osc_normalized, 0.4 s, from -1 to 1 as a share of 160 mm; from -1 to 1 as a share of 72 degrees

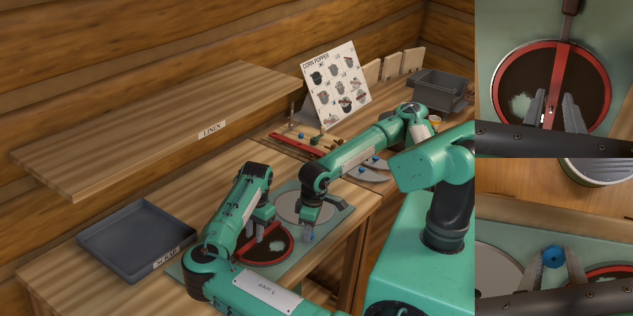R 415 -303 27, 0 0 -100, -15 99 0, 31. L 538 -184 58, -1 0 -100, 98 -20 -1, 26. Base. Camera 47 826 1010, 41 -75 -52, -87 -49 1

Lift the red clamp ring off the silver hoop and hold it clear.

[0.000, 0.000, 0.000, 0.000, 0.000, 0.000, 0.70, 0.000, -0.003, -0.105, 0.003, -0.002, 0.000, 0.52, 0.000, 0.000, 0.000]
